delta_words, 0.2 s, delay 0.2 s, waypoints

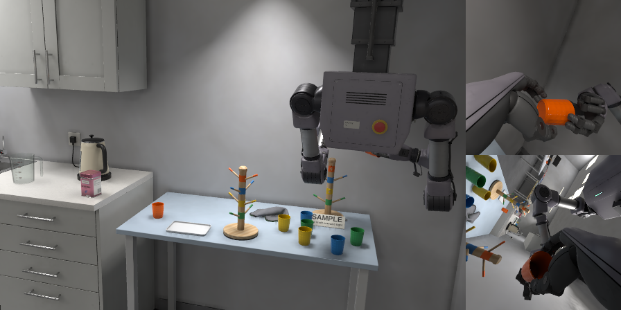R 673 377 1839, -52 -1 86, -84 -18 -51, 50, tips 14 13 124, 23 78 125, 5 78 125, -12 43 56, -28 41 50. L 633 367 1884, 60 52 -60, -77 17 -62, 59, tips 15 -10 124, 24 -85 126, 5 -84 126, -11 -40 66, -27 -38 59. Base. Camera 1568, 1 22 98, 100 -3 0

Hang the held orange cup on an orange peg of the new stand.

R right 0 tipleft 1 close 14t502529494i499485497m500486496r500500500l500500500 L right 2 down 1 near 2 tipaway 0 close 14t500493500i500508500m500507500r500500500l500500500 B500501500
